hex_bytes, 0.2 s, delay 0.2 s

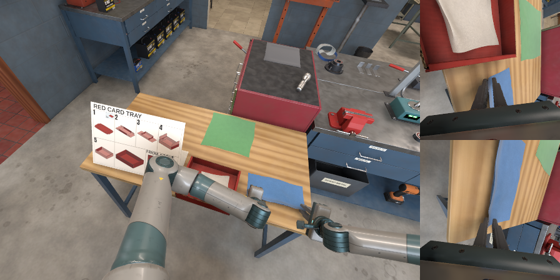R 484 830 301, 15 78 61, 19 -63 75, 13. L 249 829 364, 17 77 61, 20 -63 75, 14. Base. Camera 1650, 6 78 62, 100 -8 0

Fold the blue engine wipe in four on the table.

7F88357F2813808807CBA80A8357ED80D7F37FBCCC800800800
